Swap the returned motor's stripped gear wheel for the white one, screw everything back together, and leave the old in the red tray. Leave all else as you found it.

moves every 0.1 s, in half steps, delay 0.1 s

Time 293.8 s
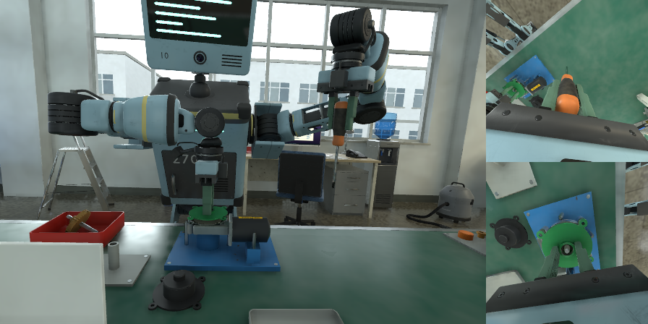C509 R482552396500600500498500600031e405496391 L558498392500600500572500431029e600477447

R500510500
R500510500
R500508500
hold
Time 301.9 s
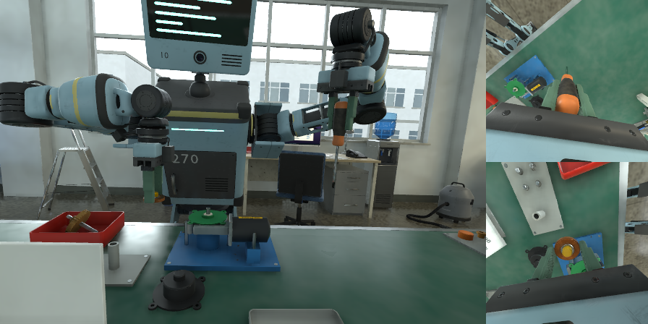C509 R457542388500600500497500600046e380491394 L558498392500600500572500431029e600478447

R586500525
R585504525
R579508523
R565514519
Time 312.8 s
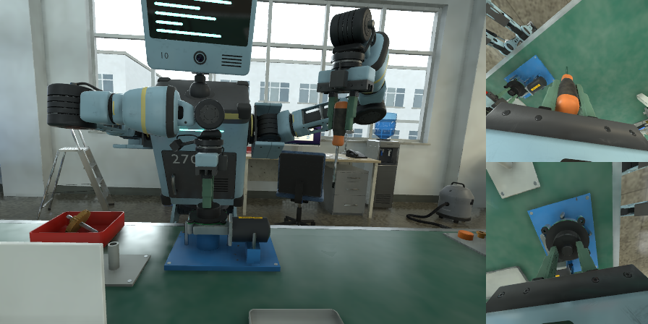C509 R483547396500600500497500600035e405491391 L558498392500600500572500431029e600478447

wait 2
R498480499
R490462497500500500497
R462466488
R430482477500500500497
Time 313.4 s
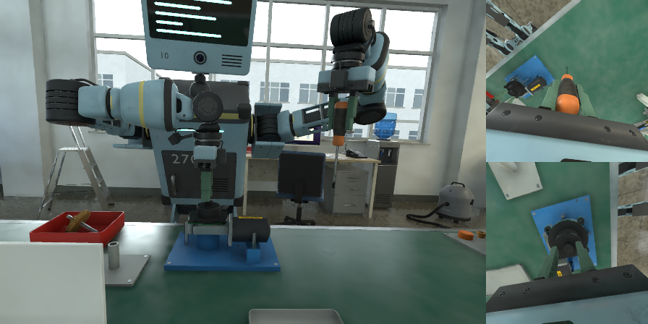C509 R481542395501600500497500600032e404489392 L558498392500600500572500431029e600478447

R401492468
R386496463500500500497
R382500460
R382500460499500502497
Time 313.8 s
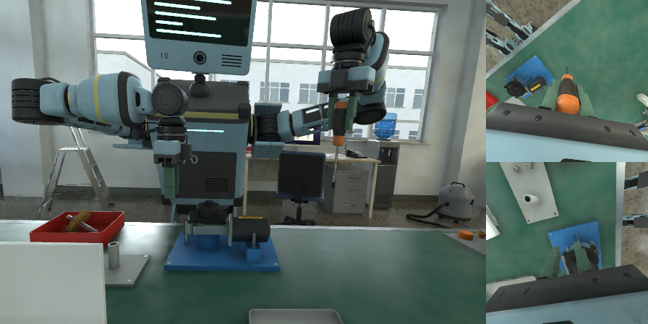C509 R456541387501600500497500600027e378490395 L558498392500600500572500431029e600478447

R384502461e401504536
R384506463502500501497e401506544
R389526464e412520545
R399552467e427530543
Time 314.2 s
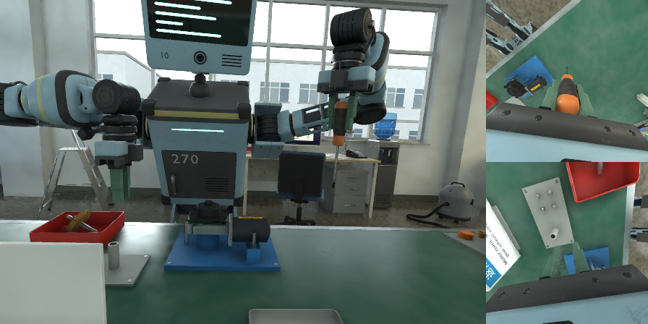C509 R430543378501600500497500600021e357492404 L558498392500600500572500431029e600478447

R422584473e446542533
R449598480e467544522
R473596491
R489574495
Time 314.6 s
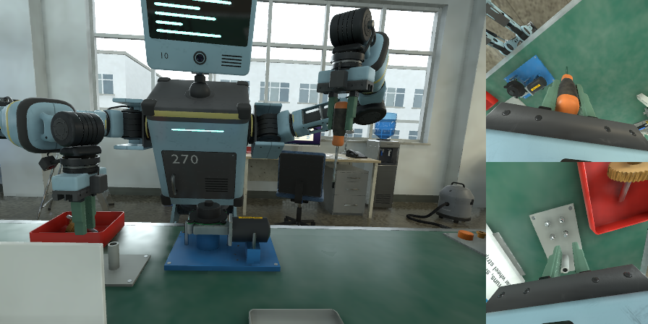C509 R418560375500600501497499600021e350500408 L558498392500600500572500431029e600478447

R498544499
hold
hold
hold
R500500500
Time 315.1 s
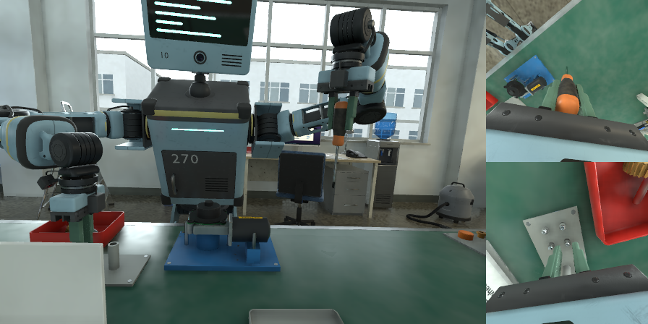C509 R418568374500600500497500600021e349505409 L558498392500600500572500431029e600478447

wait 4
R499518502500498500495
R499534502
R499526502500500500500
hold
R500500500
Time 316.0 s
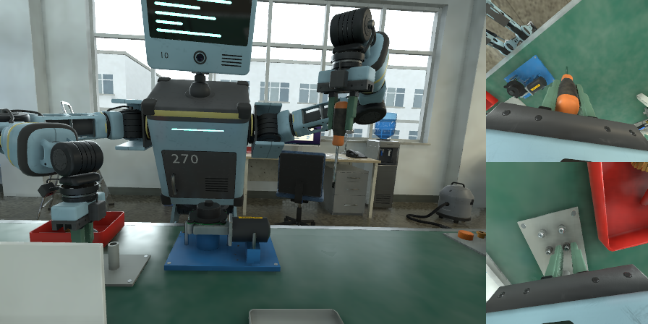C509 R418573374500600500496500600016e349507409 L558498392500600500572500431029e600478447

hold
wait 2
R500500500500500500484
hold
hold
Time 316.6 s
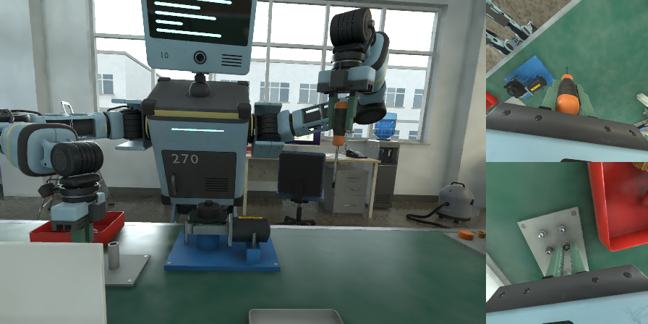C509 R418573374500600500496500600008e349507409 L558498392500600500572500431029e600478447

hold
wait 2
R502462501
R503422503
R515392506e501448496
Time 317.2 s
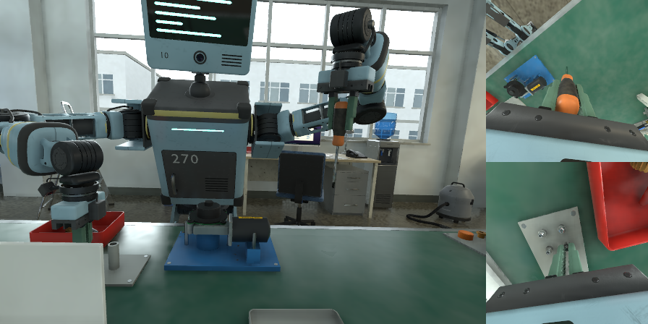C509 R418567374500600500496500600008e349503409 L558498392500600500572500431029e600478447

R529386514e516444488
R556394523e535448476
R580414534e557454465
R600448543e575464458
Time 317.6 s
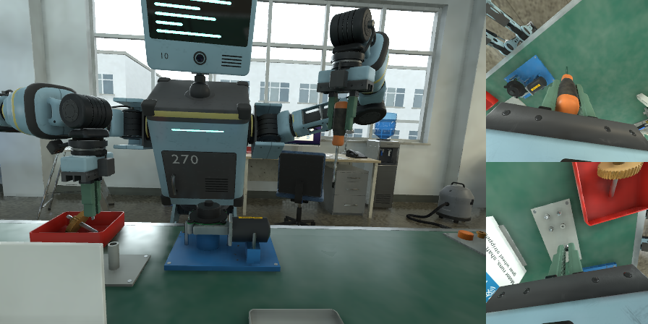C509 R424547377501600500496500600008e353494406 L558498392500600500572500431029e600478447

R611476548
R615494549500500500500
R619500550
R619502550
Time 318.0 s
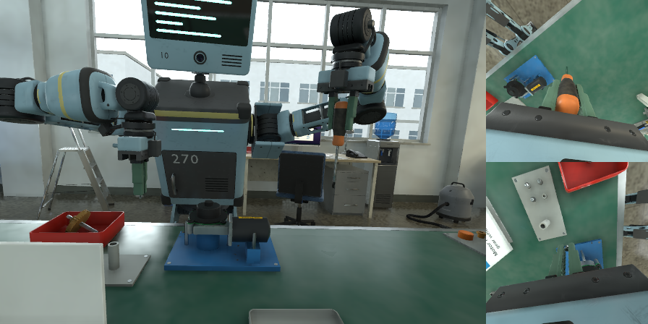C509 R448539387500600500496500600008e372489397 L558498392500600500572500431029e600478447

R619502550
R619502552e619488488
R615506549e616486498
R600518543498500499500e605498503
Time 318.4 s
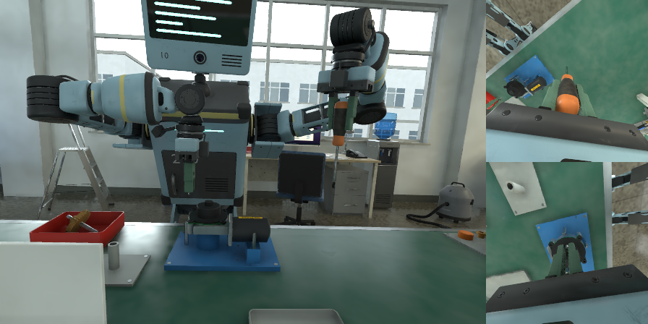C509 R474539398500600500496500600008e397487392 L558498392500600500572500431029e600478447

R582530534
R547542519
R515546506
R500534500
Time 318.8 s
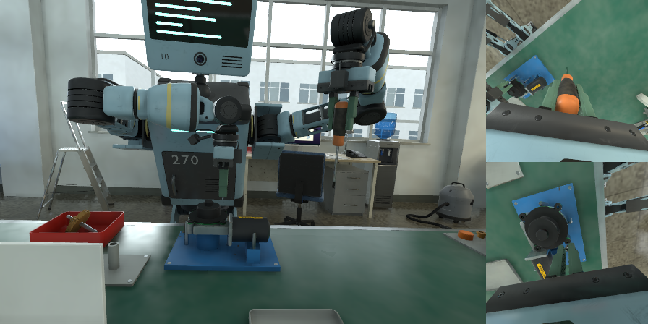C509 R492547406499600499496501600008e416490393 L558498392500600500572500431029e600478447

hold
hold
hold
hold
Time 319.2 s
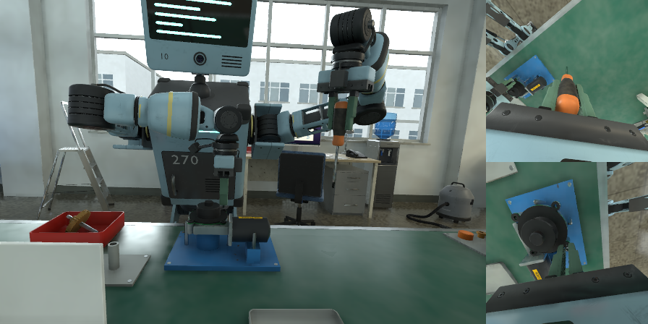C509 R491550406500600500496500600008e416491393 L558498392500600500572500431029e600478447

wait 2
R500502500
R502506501
R502508499
R502508499502502501500
R500510500
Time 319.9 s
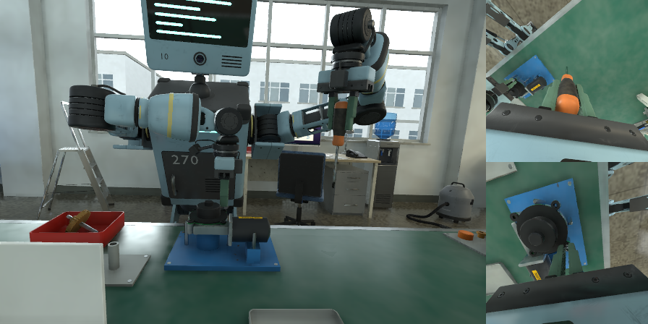C509 R492551406500600500496500600008e416492392 L558498392500600500572500431029e600478447

R499510502500500500500
R500508500
R500508500
R500508500
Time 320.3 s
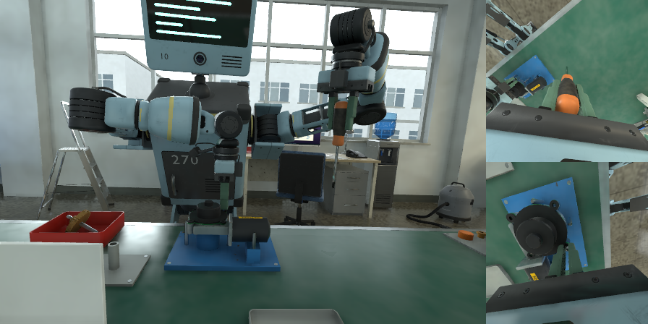C509 R492553406500600500497500600008e416493392 L558498392500600500572500431029e600478447

hold
R500500500
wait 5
R500500500500500500510
R500500500500500500508
hold
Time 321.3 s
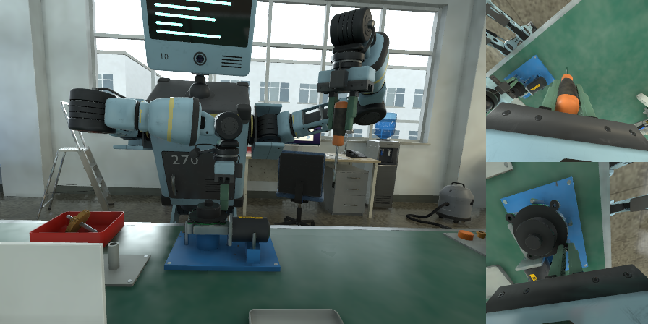C509 R492553406500600500497500600008e416493392 L558498392500600500572500431029e600478447

hold
hold
hold
R496472499
R487444494
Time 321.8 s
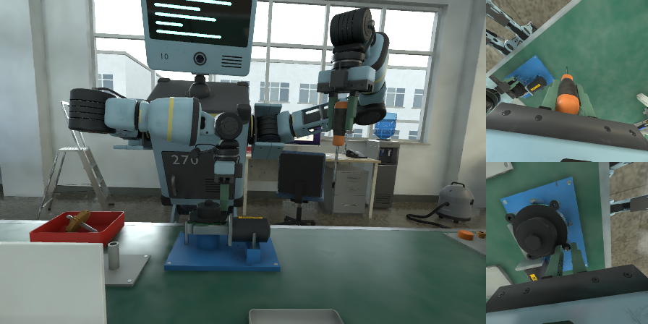C509 R492553406500600500497500600016e416493392 L558498392500600500572500431029e600478447

R456442478
R423456463
R403474452
R396488448500500500503
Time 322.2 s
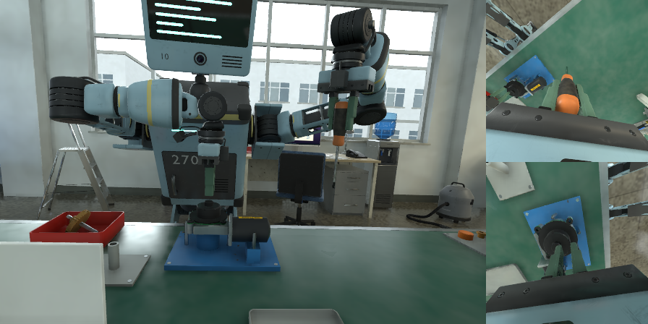C509 R480541400500600500497500600016e406488392 L558498392500600500572500431029e600478447

R394496447
R394500449
R392500448
R394500447e405502529
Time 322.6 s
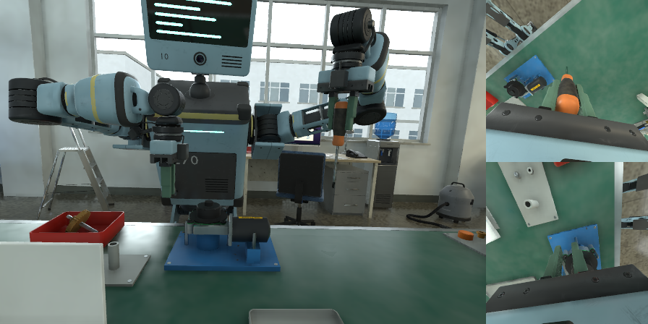C509 R454541387500600500497500600019e377490395 L558498392500600500572500431029e600478447

R394500447
R394500447
R394502447
R396508448
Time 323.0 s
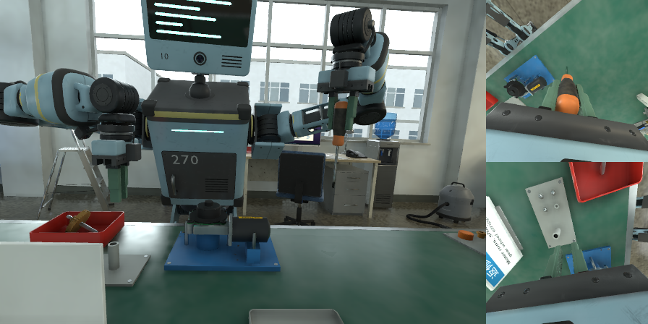C509 R430541375500600500497500600019e358492403 L558498392500600500572500431029e600478447

R401530451
R412556456
R434584468e470532521
R456598478
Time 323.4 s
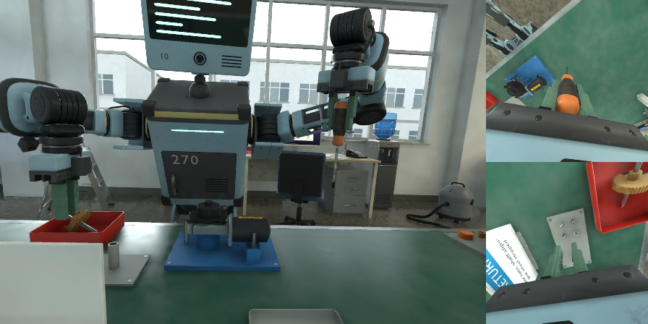C509 R413550367500600500497500600019e349496409 L558498392500600500572500431029e600478447

R478592488
R491570494
R498540499
R502512501500500500500
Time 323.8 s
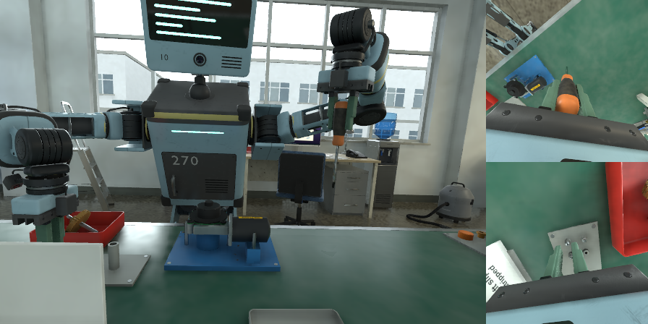C509 R408568365500600500497500600019e347505411 L558498392500600500572500431029e600479447

R502500501
hold
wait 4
R500518500500500500497
R500534500
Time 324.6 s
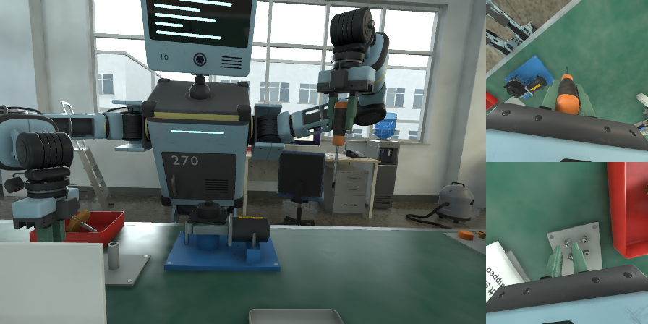C509 R409569365500600500497500600016e347505410 L558498392500600500572500431029e600479446

R500528500
hold
hold
hold
hold
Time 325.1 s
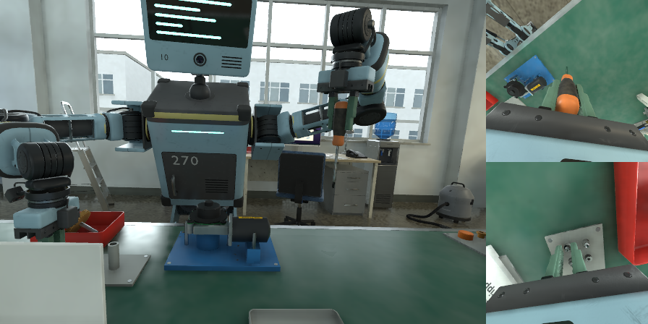C509 R409573365500600500497500600016e347507410 L558498392500600500572500431029e600479447

R500500500
hold
hold
R500500500500500500484
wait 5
R502466501
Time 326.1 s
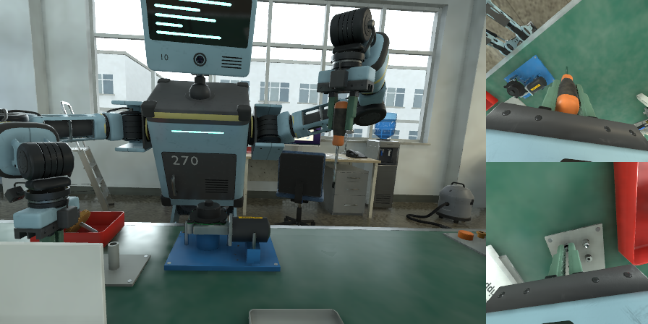C509 R409573365500600500497500600008e347507410 L558498392500600500572500431029e600479447

R504432501
R517406505e505456495
R532400513e513450491
R557408519
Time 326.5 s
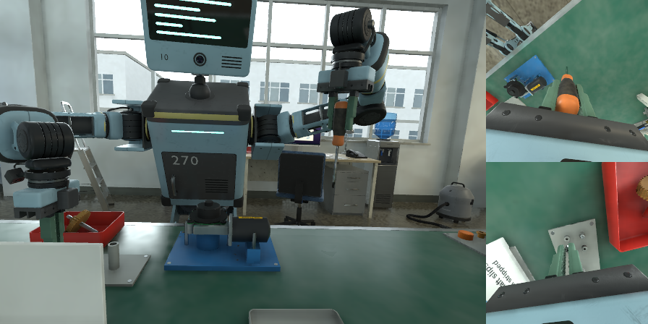C509 R410560365500600500497500600008e347501410 L558498392500600500572500431029e600479447

R580432525
R599458531
R607480535
R611494536e579486459
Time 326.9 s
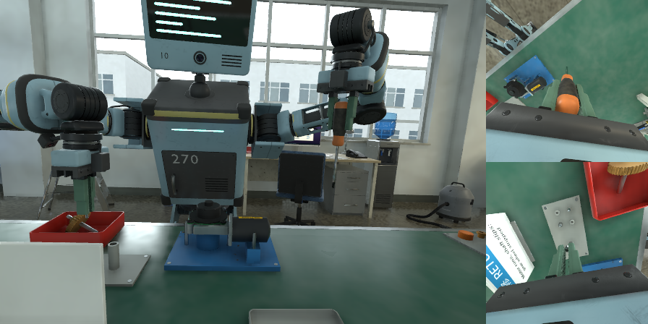C509 R429544371500600500497500600008e361494401 L558498392500600500572500431029e600478447

R611500536
R611502536
R611502536
R609506535
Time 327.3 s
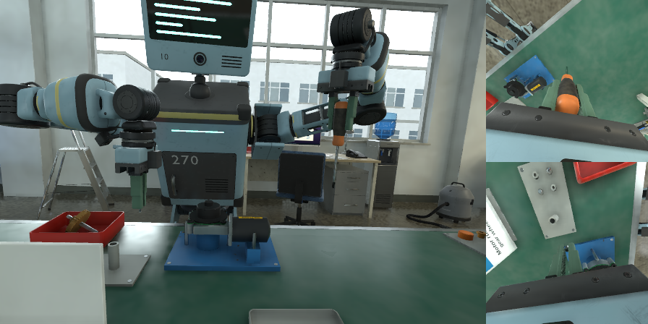C509 R454544379499600500497500600008e381492394 L558498392500600500572500431029e600478447

R601512531
R572522523
R542528513
R517520505
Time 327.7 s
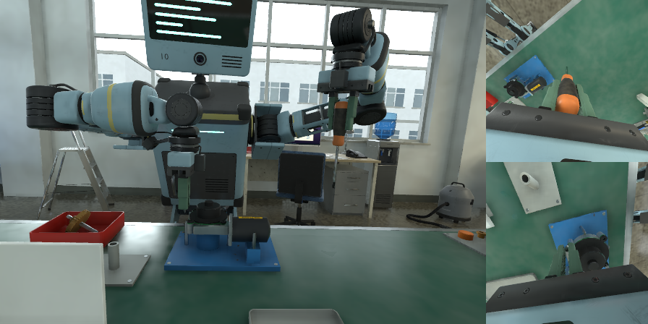C509 R472548385499600500497500600008e396494391 L558498392500600500572500431029e600478447

Re502494501
hold
hold
hold
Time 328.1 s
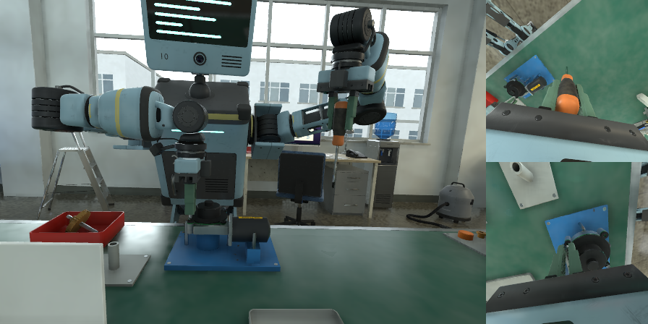C509 R474549386500600500497500600008e397493391 L558498392500600500572500431029e600478447

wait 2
R499502502
R499506502
R499510502
R500510500
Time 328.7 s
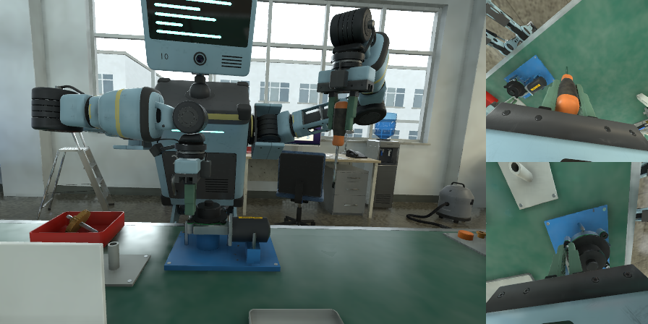C509 R474550386500600500497500600008e397494391 L558498392500600500572500431029e600478447

R500510500
R500510500
R500510500
R500510500
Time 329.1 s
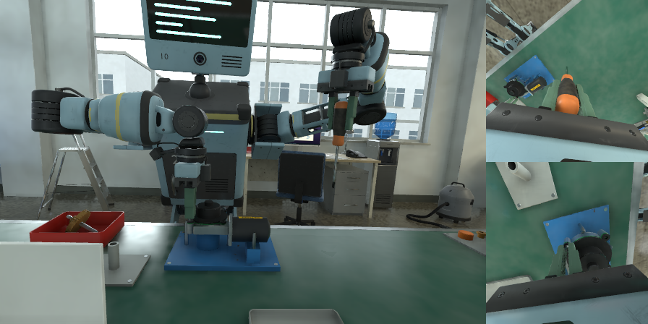C509 R474552386500600500497500600008e397495391 L558498392500600500572500431029e600478447

R500508500
hold
hold
hold
R500500500500498500510
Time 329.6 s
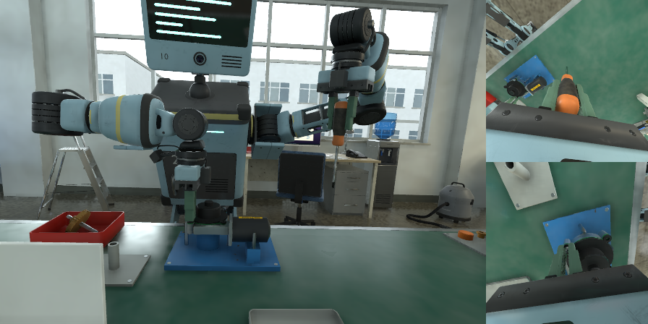C509 R474553386500600500497500600008e397495391 L558498392500600500572500431029e600478447

R500500500500498500508
R500500500500500500500
hold
hold
hold
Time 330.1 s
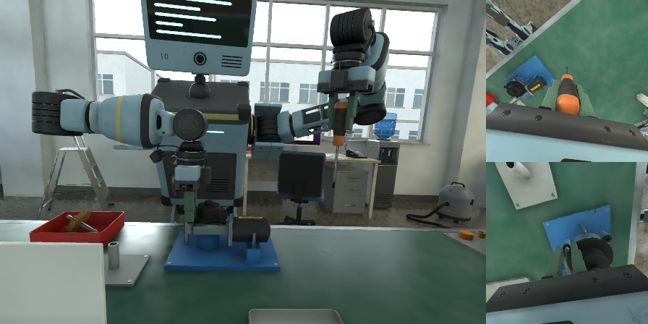C509 R474553386500600500496500600016e397496391 L558498392500600500572500431029e600478447

R498480499
R488460497
R459462485
R423476471500500500503
R398488463
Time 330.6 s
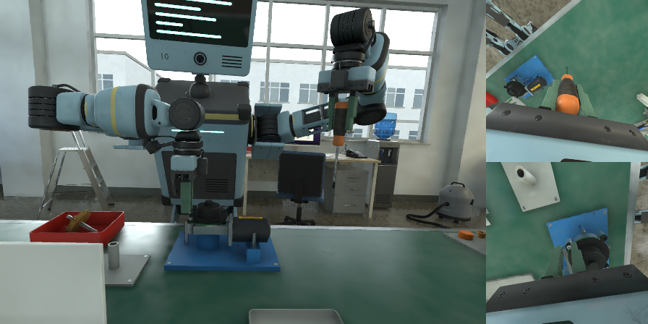C509 R470547384500600500496500600016e393493391 L558498392500600500572500431029e600478447

R389496458
R385500457
R385502459
R387512460
